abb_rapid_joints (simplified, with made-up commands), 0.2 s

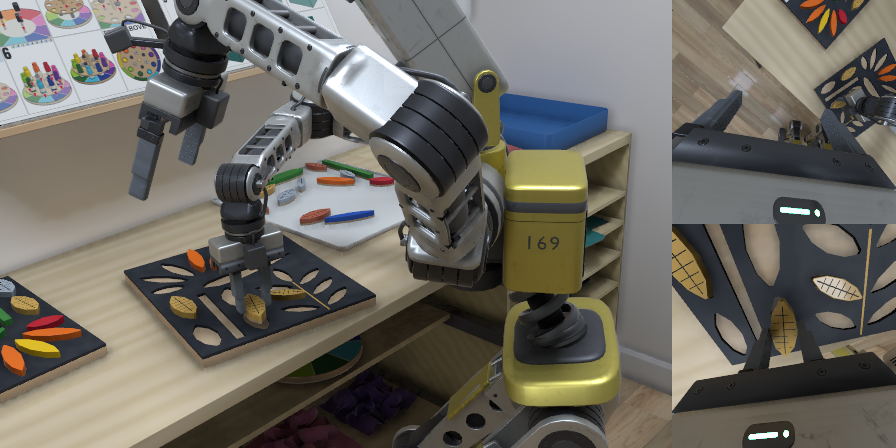R joints 99 9 -99 95 -81 82 132, 393 30 55, 0 0 -100, -74 -67 0, 35. L joints 7 131 30 100 -49 89 -156, 365 319 386, 40 -2 -91, -5 -100 0, 110. Torso joints 282. Base. Camera -46 1120 668, 24 -89 -38, -97 -23 -7
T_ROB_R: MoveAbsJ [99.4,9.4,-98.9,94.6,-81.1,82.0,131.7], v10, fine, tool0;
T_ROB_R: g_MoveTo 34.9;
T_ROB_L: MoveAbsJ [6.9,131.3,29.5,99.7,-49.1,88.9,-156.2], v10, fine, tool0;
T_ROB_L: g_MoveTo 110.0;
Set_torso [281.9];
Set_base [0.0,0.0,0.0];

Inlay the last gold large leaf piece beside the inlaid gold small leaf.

T_ROB_R: MoveAbsJ [99.3,9.2,-99.1,94.5,-81.3,81.9,132.0], v10, fine, tool0;
T_ROB_R: g_MoveTo 25.4;
